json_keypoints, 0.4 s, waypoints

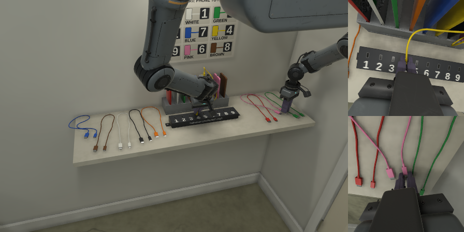R 390 -430 795, -1 0 -100, 41 -91 -1, 11. L 438 36 837, 51 -1 -86, -1 -100 0, 7. Base. Camera -553 434 1514, 80 -23 -56, -27 -96 1
{"right": {"points": [390.8, -430.6, 915.5, 383.8, -416.0, 795.6, 396.4, -444.3, 795.4]}, "left": {"points": [376.8, 36.5, 940.3, 437.5, 22.0, 836.9, 437.8, 49.1, 836.8]}, "base": [0.0, 0.0, 0.000]}

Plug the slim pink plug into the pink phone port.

{"right": {"points": [389.9, -430.6, 914.6, 385.2, -421.3, 794.6, 393.4, -439.6, 794.5]}, "left": {"points": [377.0, 37.1, 938.7, 437.1, 15.9, 834.9, 437.4, 56.9, 834.9]}, "base": [-0.5, 0.0, 0.000]}
